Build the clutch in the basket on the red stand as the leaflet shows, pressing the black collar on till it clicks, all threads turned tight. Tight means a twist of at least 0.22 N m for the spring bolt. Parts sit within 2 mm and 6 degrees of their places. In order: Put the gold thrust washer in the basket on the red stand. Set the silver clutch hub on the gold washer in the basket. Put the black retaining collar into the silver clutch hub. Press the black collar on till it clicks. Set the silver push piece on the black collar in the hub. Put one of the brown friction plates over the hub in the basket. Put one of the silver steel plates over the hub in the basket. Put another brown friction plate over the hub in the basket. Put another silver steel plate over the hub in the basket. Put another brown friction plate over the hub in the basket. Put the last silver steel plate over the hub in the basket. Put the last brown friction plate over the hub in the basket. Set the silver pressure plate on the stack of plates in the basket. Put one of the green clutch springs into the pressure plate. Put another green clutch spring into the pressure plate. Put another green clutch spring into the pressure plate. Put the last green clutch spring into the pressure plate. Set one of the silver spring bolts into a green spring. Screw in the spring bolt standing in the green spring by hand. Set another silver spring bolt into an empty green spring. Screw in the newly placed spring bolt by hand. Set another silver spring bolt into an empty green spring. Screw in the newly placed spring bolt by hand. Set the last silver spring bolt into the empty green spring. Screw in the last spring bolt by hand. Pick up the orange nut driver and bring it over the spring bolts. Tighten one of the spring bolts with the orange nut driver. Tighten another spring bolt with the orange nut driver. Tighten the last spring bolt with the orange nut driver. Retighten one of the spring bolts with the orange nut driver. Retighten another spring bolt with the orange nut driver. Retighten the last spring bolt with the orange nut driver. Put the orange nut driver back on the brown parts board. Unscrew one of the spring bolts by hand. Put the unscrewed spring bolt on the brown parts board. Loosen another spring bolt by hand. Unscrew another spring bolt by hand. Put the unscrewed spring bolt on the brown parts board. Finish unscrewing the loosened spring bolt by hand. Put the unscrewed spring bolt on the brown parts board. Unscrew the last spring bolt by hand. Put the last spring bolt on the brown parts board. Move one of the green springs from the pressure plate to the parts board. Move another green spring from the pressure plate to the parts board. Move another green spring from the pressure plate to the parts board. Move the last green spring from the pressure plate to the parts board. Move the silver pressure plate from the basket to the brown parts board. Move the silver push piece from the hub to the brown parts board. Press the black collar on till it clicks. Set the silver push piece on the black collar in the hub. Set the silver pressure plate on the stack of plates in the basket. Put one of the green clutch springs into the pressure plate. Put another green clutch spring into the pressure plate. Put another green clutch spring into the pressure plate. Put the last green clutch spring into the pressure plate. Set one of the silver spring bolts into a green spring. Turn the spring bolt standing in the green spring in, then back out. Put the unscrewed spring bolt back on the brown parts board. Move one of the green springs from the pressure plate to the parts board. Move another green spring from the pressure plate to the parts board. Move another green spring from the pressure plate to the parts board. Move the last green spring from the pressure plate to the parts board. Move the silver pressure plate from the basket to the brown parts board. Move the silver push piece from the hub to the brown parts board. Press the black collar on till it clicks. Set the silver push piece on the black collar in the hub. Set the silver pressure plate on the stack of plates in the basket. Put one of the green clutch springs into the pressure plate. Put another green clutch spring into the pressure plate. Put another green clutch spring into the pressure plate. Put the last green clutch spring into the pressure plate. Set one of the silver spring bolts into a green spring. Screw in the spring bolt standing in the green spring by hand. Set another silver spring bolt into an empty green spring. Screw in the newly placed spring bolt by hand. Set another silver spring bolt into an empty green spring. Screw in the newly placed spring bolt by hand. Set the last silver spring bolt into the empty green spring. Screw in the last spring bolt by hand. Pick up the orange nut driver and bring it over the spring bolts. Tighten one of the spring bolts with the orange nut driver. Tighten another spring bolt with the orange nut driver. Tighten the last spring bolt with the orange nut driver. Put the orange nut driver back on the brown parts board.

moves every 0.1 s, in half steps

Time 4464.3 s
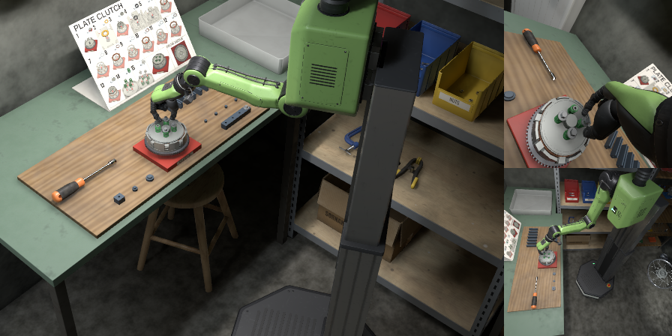C543 R450831663502599510403500526007t504531625i526563626m506544574r490541565e544789637

Rt499507500i502494500r500500502
Rt504507500i497494499
Rt506507500i495493499m500500501
Rt505504500i496496499
Rt505503500i497497499m500500501
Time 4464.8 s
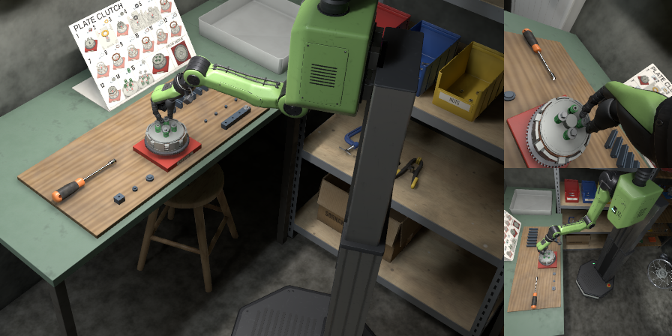C543 R450831663502599510403500526000t503538625i526556626m506545576r490541567e544789637

Rt506502500i497498499r500500501
Rt507501499i496498498
Rt508501499i495498499m500500501
Rt509502499i495498499
Rt509503499i495497499
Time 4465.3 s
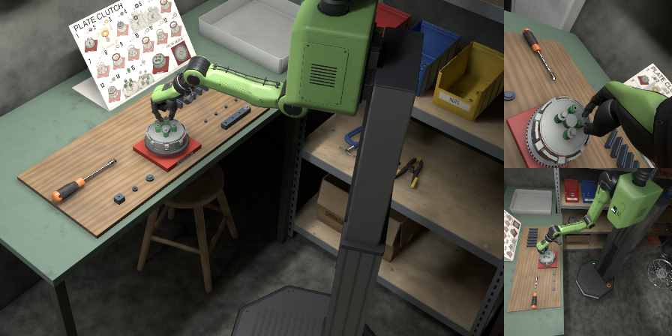C543 R450831663502599510403500526002t507535625i521560626m506545577r490541568e544789637

Rt509504499i495496499
hold
Rt505499500i498501500
Rt503496500i499504500
Rt502496499i500505499
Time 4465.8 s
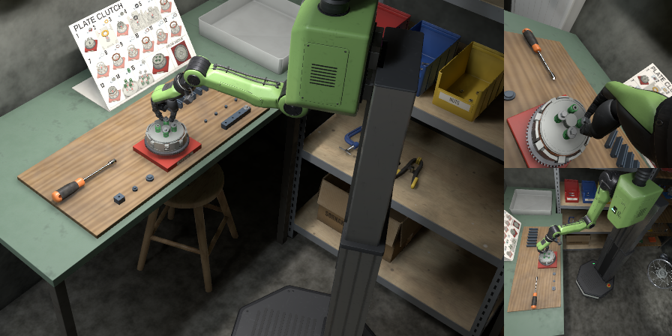C543 R450831663502599510403500526008t514531625i515563626m506545577r490541568e544789637

Rt497497499i504504499
Rt491501500i509500500
Rt486505500i512496500
Rt488507500i511493500
Rt495507500i505493500
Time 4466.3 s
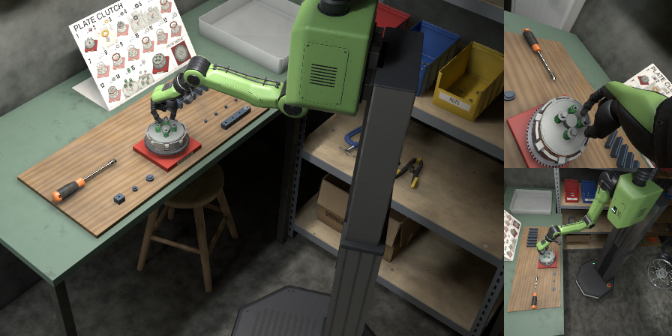C543 R450831663502599510403500526006t502532625i528562626m506545577r490541568e544789637

Rt502507500i499493499
Rt506508500i495493499
Rt507505500
Ri497497499
Rt505502500i497497499
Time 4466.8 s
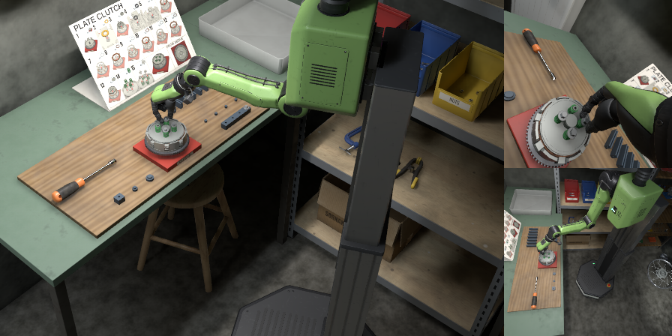C543 R450831663502599510403500526000t504538625i526557626m506545577r490541568e544789637

Rt506501499i496498498
Rt507501499i495498498
Rt509501499i495498499
Rt510502499i495497499
Rt509503499i495497499
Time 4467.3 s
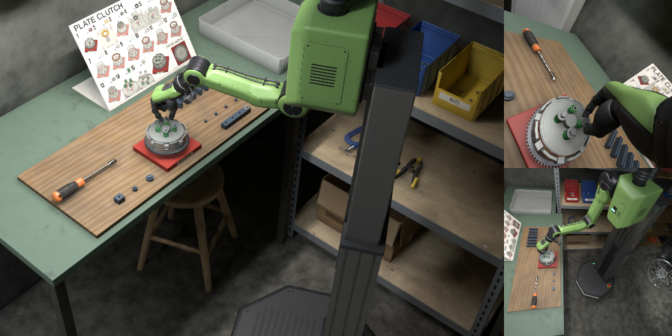C543 R450831663502599510403500526003t508534625i520560626m506545577r490541568e544789637

Rt508504499
Rt505500500i497501500
Rt504497500i499504500
Rt503496500i499505500
Rt500497500i502504500
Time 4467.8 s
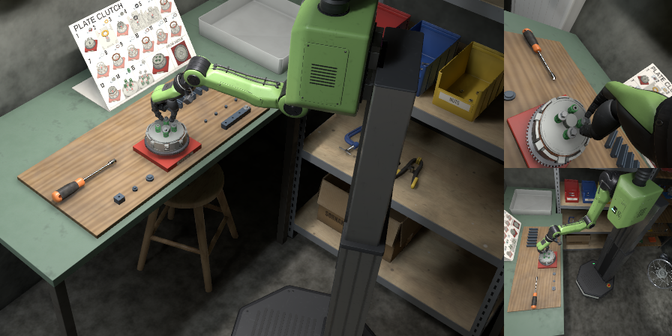C543 R450831663502599510403500526009t515530625i515564626m506545577r490541568e544789637

Rt493499500i507501500
Rt488503500i512497500
Rt487507500i512494500
Rt492508500i507493500
Rt499508499i501493499
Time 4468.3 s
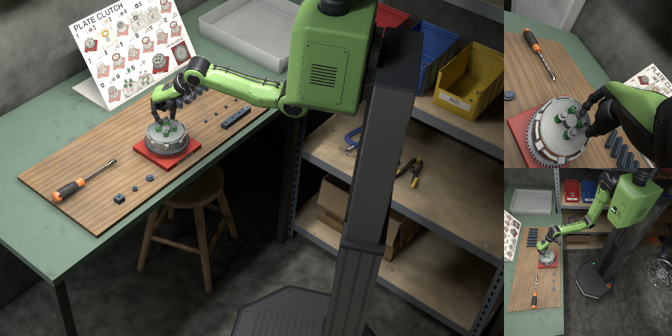C543 R450831663502599510403500526004t501533625i529560626m506545577r490541568e544789637

Rt504508499i496493499
Rt506507500i495494499
Rt505503500i496497499
Rt505502500
Rt506501500i497498499
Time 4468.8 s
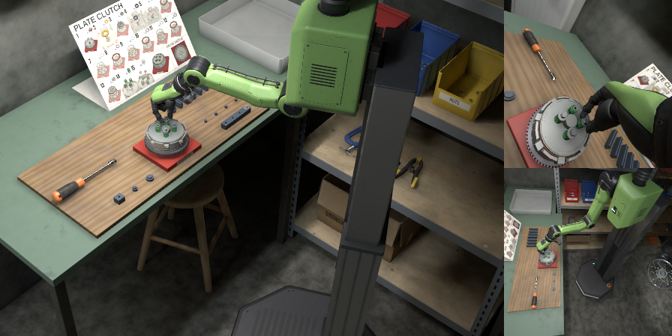C543 R450831663502599510403500526000t503539625i525557626m506545577r490541568e544789637

Rt507501500i496498499
Rt509501499i495498498
Rt510501499i495498499
Rt510502499i495497499
Rt509504499i496497499
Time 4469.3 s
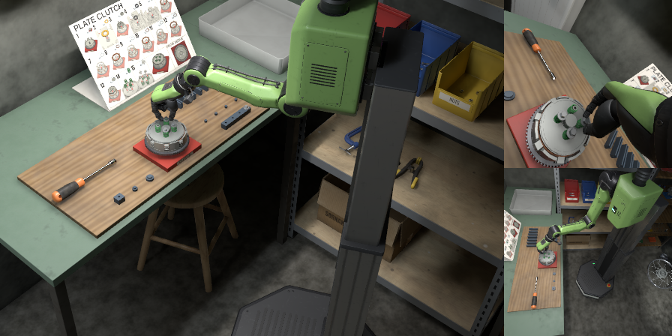C543 R450831663502599510403500526004t509534625i518560626m506545577r490541568e544789637

Rt508505499
Rt505498500i499502500
Rt504496500i499505500
Rt501496500i500505500
Rt495498500i504503500
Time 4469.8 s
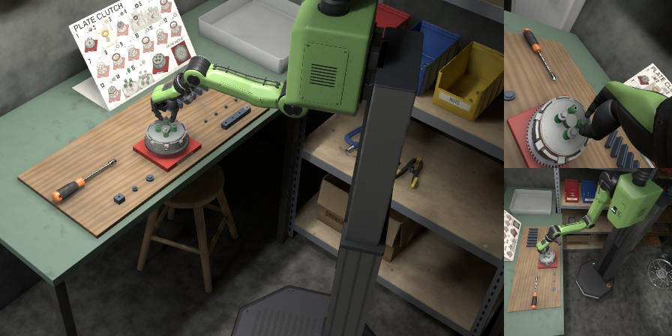C543 R450831663502599510403500526010t515529625i515565626m506545577r490541568e544789637

Rt489502500i510499500
Rt487506500i513495500
Rt490508500i509493500
Rt496507499i503493499
Rt503507499i498493499
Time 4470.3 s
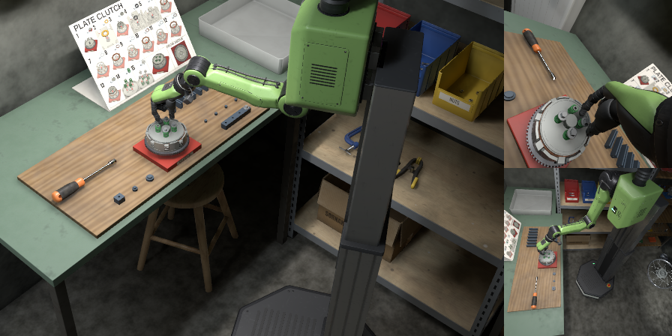C543 R450831663502599510403500526002t501535625i529559626m506545577r490541568e544789637

Rt506507500i496493499
Rt506503500i496496499
hold
Rt506502500i497498499
Rt507501500i497498499
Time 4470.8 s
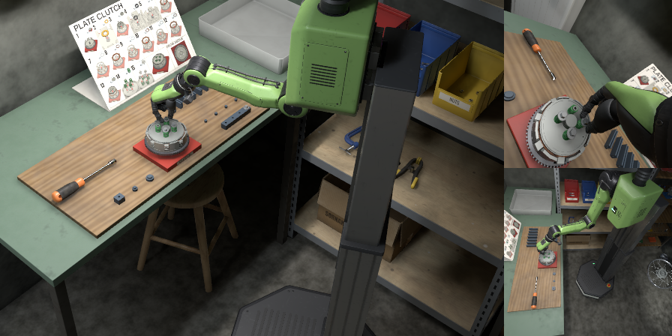C543 R450831663502599510403500526000t504538625i525557626m506545577r490541568e544789637

Rt508501500i495499499
Rt509501499i495498499
Rt510502499i495498499
Rt509503499i495497499
Rt509504499
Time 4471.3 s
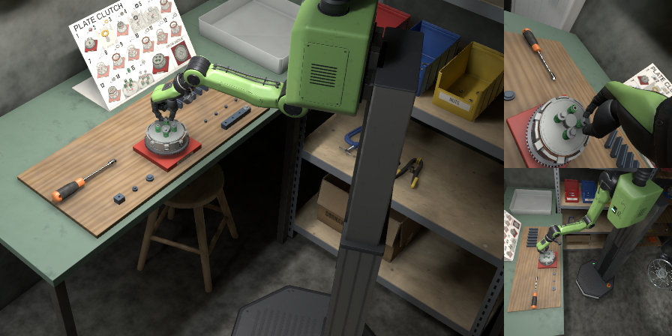C543 R450831663502599510403500526004t510533625i518560626m506545577r490541568e544789637

Rt505499500i497501500
Rt504497500i499504500
Rt502496500i499505500
Rt499497500i503504500
Rt492500500i508501500
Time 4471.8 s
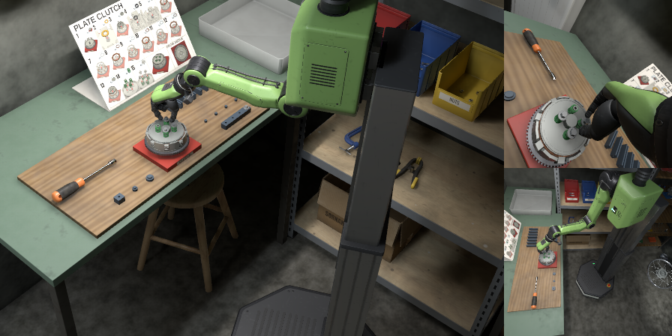C543 R450831663502599510403500526011t515529625i516565626m506545577r490541568e544789637

Rt487504500i512497500
R500500500t487507500i511494500
Rt493508499i506493499
Rt500508499i500493499
Rt505508500i496493499
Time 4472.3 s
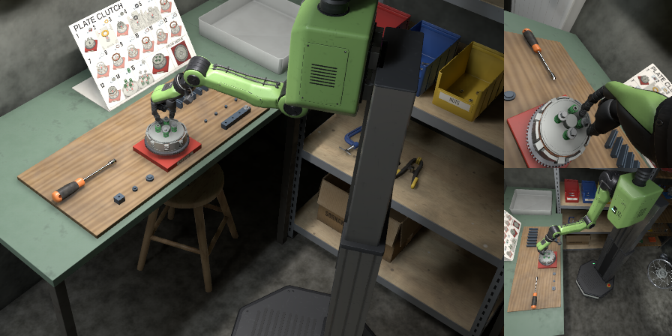C543 R450831663502599510403500526000t501536625i529558626m506545577r490541568e544789637

Rt506506500i496494499
Rt506503500i497497499
Rt506502500i497498499
Rt506501500i496498499
Rt508501500i496498499
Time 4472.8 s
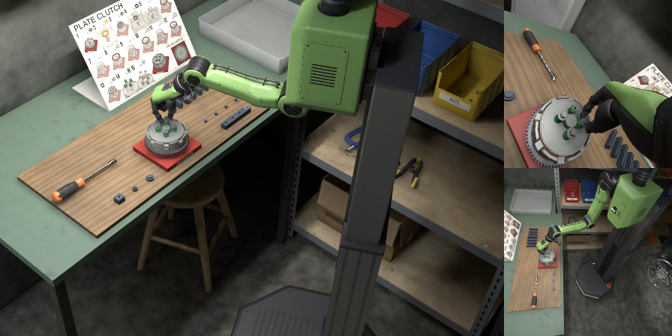C543 R450831663502599510403500526000t504538625i524558626m506545577r490541568e544789637

Rt509501499i495498498
Rt510501499i495498498
Rt510502499i495497499
Rt509504499i496496499
Ri498496499
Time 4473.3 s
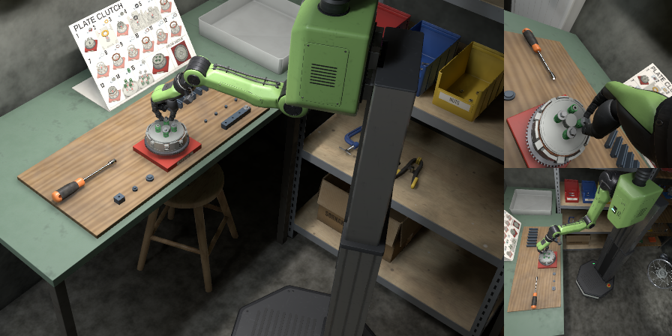C543 R450831663502599510403500526005t511533625i516561626m506545577r490541568e544789637

Rt504498500i498503500
Rt503495500i499506500
Rt501496500i501505500
Rt495499500i506502500
Rt489503500i511498500
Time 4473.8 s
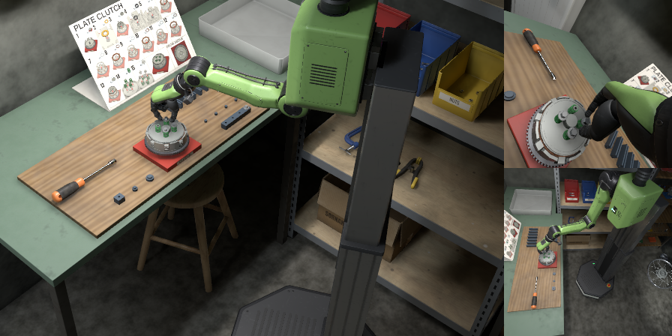C543 R450831663502599510403500526012t513528625i517566626m506545577r490541568e544789637

Rt487506500i513494500
Rt491508500i508493500
Rt498507499i502493499
Rt504508499i497493499
Rt506507500i495493499
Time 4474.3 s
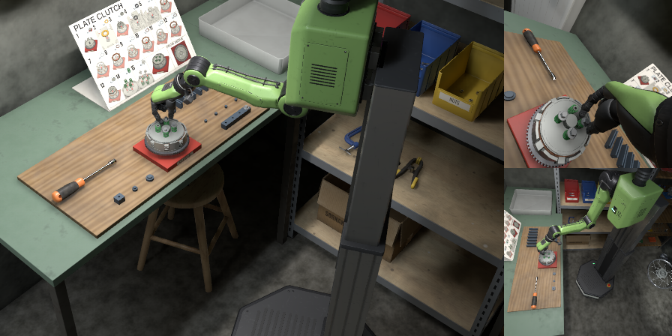C543 R450831663502599510403500526000t502538625i528556625m506545577r490541568e544789637

Rt505503500i496496499
Rt505502500i497497499
Rt506501500i497498499
Rt507501500i496498499
Rt508501499i495499498
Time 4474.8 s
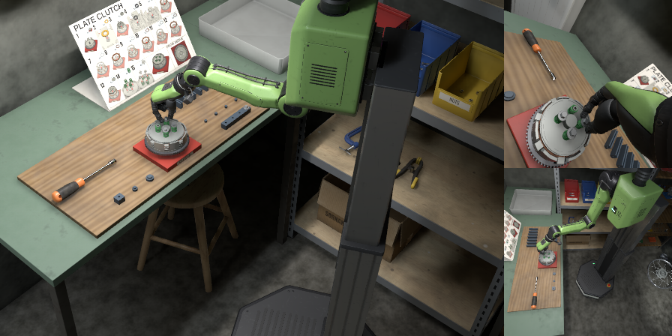C543 R450831663502599510403500526000t505537625i524558626m506545577r490541568e544789637

Rt509502499i495498498
Rt510502499i495497499
Rt510503499i496497499
hold
Rt505499500i498502500
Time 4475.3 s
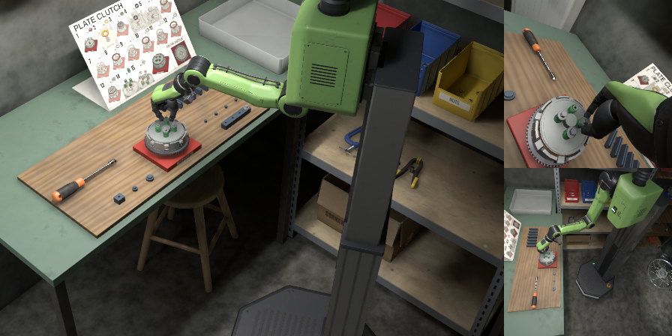C543 R450831663502599510403500526005t513532625i516561626m506545577r490541568e544789637

Rt503496500i499505500
Rt502496500i499505500
Rt497498500i503503500
Rt491501500i509500500
Rt487505500i513496500
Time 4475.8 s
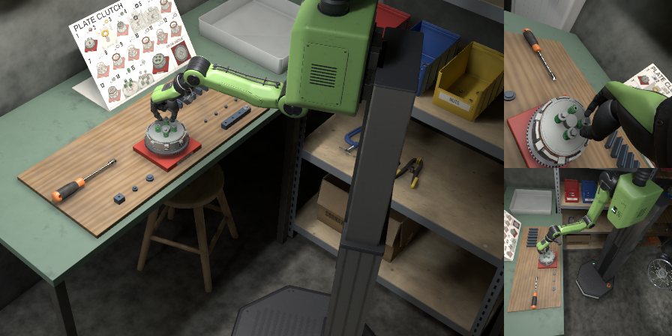C543 R450831663502599510403500526011t511529625i519565626m506545577r490541568e544789637

Rt488507500i511494500
Rt495508500i505493500
Rt502508499i499493499
Rt506508500i496493499
Rt506504500i496495499
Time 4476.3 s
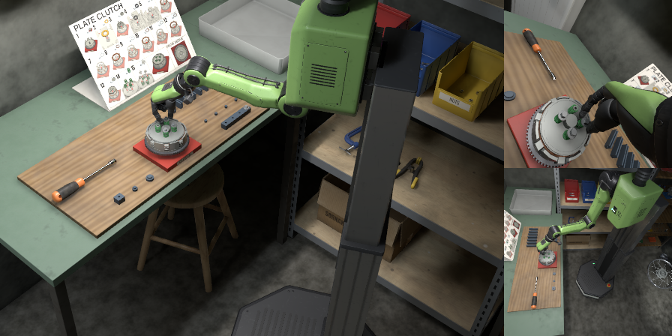C543 R450831663502599510403500526000t503539625i528556626m506545577r490541568e544789637

hold
Rt505502500i496498499
Rt506501500i496498499
Rt508501499i495499498
Rt509501499i495498498
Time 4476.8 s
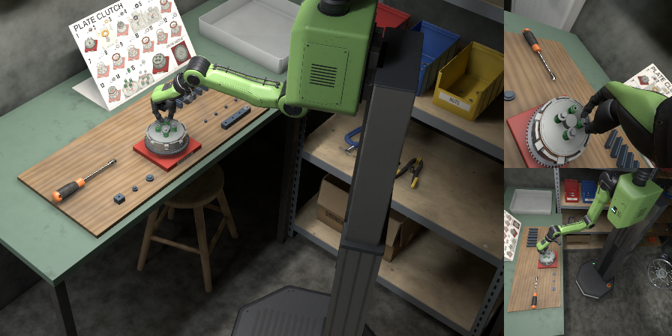C543 R450831663502599510403500526000t505536625i523558626m506545577r490541568e544789637

Rt510502499i495498499
Rt509503499i495497499
Rt509504499
Rt506499500i498501500
Rt505497500i499504500
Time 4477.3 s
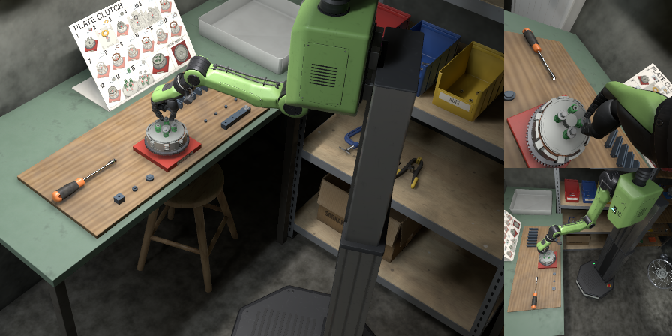C543 R450831663502599510403500526006t513532625i516561626m506545577r490541568e544789637

Rt503496500i499505500
Rt499497500i501504500
Rt492500500i506501500
Rt487504500i511497500
Rt487507500i512494500
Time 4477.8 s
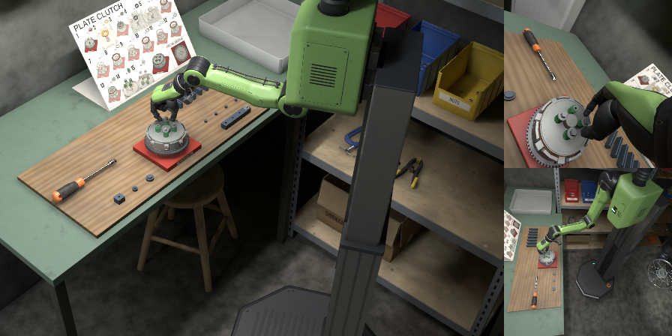C543 R450831663502599510403500526010t508529625i522565626m506545577r490541568e544789637

Rt493508500i508493500
Rt499507499i501493499
Rt505507499i497493499
Rt506506500i495494499
Rt506503500i497497499
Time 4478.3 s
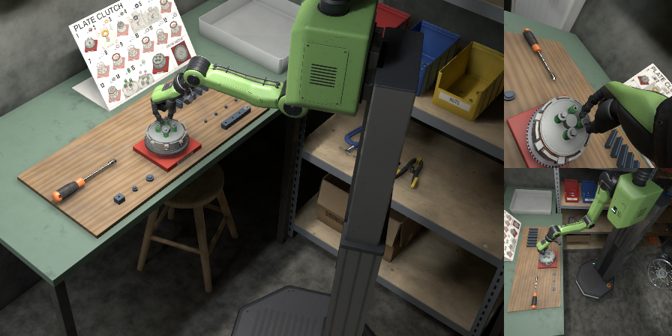C543 R450831663502599510403500526000t503539625i527556626m506545577r490541568e544789637

Rt505502500i497498499
R500502500t506501500i497498499
Rt507501500i496498499
Rt509501499i495498498
Rt510501499i495498499
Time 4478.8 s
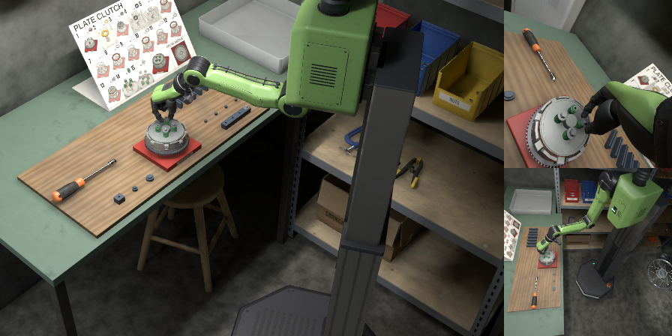C543 R450831663502599510403500526001t505536625i522559626m506545577r490541568e544789637

Rt510502499i495498499
Rt509504499i496497499
Rt508505499
Rt505499500i498503500
Rt504496500i499505500
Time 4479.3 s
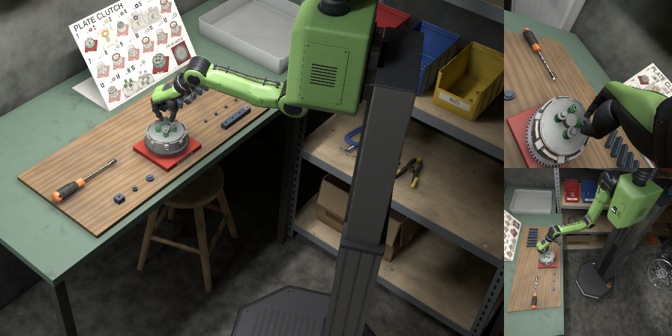C543 R450831663502599510403500526006t513532625i516561626m506545577r490541568e544789637

Rt502496500i500505500
Rt495498500i504503500
Rt489502500i510499500
Rt486506500i512495500
Rt490508500i509493500
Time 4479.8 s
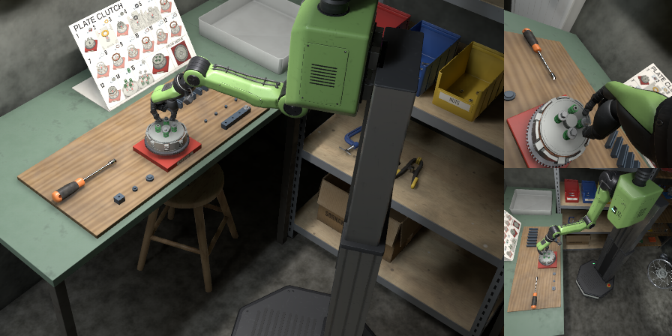C543 R450831663502599510403500526009t505530625i525564626m506545577r490541568e544789637

Rt497508499i504493499
Rt503508499i498493499
Rt506507500i496493499
Rt506503500i496496499
Ri497497499
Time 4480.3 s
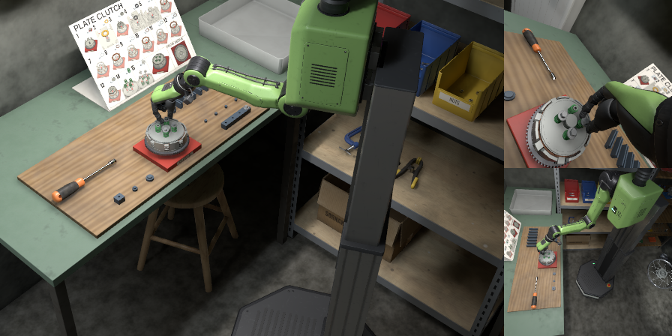C543 R450831663502599510403500526000t503539625i526556626m506545577r490541568e544789637

Rt506501500i497498499
Rt507501500i496498499
Rt508501500i495499499
Rt509501499i495498499
Rt510502499i495498499
